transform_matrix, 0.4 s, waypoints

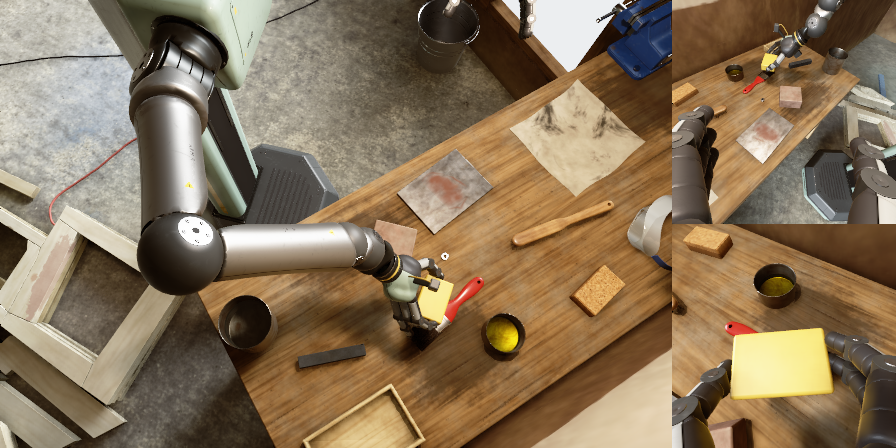R 594 -411 124, 66 -9 -75, -14 -99 -1, 84, tips 0 -55 145, 23 47 147, 0 47 147, -23 78 145. L 570 79 391, -7 -81 -58, -100 6 4, 126, tips 0 76 145, 23 -74 147, 0 -74 147, -23 -74 147. Camera 461 -633 1106, -9 32 -94, 97 24 -1
right matrix: 0.738 -0.141 0.660 0.594 -0.110 -0.990 -0.089 -0.411 0.666 -0.007 -0.746 0.124; gripper: 0.084; thumb: 0.000 -0.055 0.145; index: 0.023 0.047 0.147; middle: 0.000 0.047 0.147; ring: -0.023 0.078 0.145
left matrix: 0.002 -0.997 -0.071 0.570 -0.584 0.057 -0.810 0.079 0.812 0.043 -0.582 0.391; gripper: 0.126; thumb: 0.000 0.076 0.145; index: 0.023 -0.074 0.147; middle: 0.000 -0.074 0.147; ring: -0.023 -0.074 0.147

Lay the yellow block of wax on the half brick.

right matrix: 0.746 -0.047 0.664 0.513 -0.044 -0.999 -0.022 -0.317 0.664 -0.013 -0.747 0.111; gripper: 0.070; thumb: 0.000 -0.034 0.145; index: 0.023 0.031 0.146; middle: 0.000 0.031 0.146
left matrix: 0.001 -0.998 -0.070 0.569 -0.583 0.056 -0.810 0.079 0.812 0.041 -0.582 0.391
